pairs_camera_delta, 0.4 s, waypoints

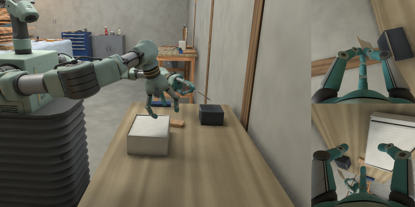R 37 21 987, 31 83 47, -84 1 54, 80, tips 0 -48 147, 42 24 147, -41 24 146. L 184 -75 1298, 65 36 -67, -35 92 16, 0, tips 0 9 145, 6 -3 145, -6 -4 146. Base. Camera 503, 1 -95 -31

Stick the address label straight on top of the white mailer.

R: position x=+0 y=+0 z=+0 grip=+1 thumb thumb_x=+0 thumb_y=+0 thumb_z=+0 index index_x=+0 index_y=+0 index_z=+1 middle middle_x=-1 middle_y=+0 middle_z=+0 | L: position x=-78 y=-22 z=-138 rotation rx=+5.1 ry=+5.9 rz=+2.1 thumb thumb_x=+0 thumb_y=-7 thumb_z=-4 index index_x=-10 index_y=+5 index_z=-6 middle middle_x=+10 middle_y=+7 middle_z=-7 | base forward=+0 left=+0 turn_left=+0.0
